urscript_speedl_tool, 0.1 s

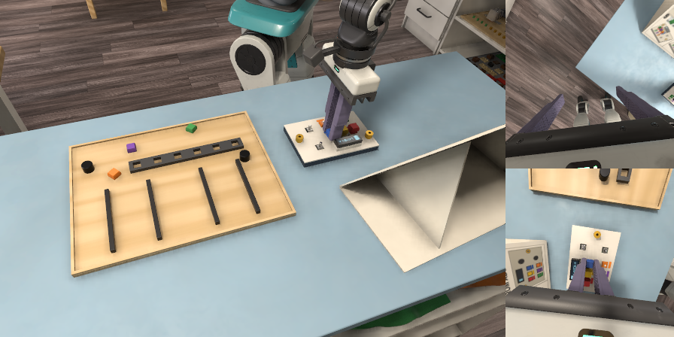R 181 515 552, 0 100 -1, -31 1 95, 18. L 519 318 904, 0 100 0, -41 0 -91, 128. Base. Camera 552, 2 76 65, 100 -3 0

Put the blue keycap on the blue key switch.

speedl(in_tool([0.000, 0.000, -0.059, 0.00, 0.00, 0.00]), a=5) # right
rq_move(255) # right
speedl(in_tool([0.000, 0.000, 0.000, 0.00, 0.00, 0.00]), a=5) # left
rq_move(0) # left
set_base([0.000, 0.000, 0.00])
